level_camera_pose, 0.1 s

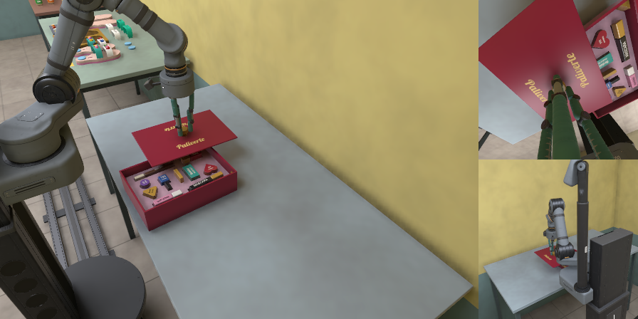R -187 620 935, 0 100 0, 66 0 -75, 31. Base. Camera 755, 0 63 78, 100 0 0
R453655484500600500566500425031 B500500500

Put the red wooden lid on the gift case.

R453655467500600500568500427021
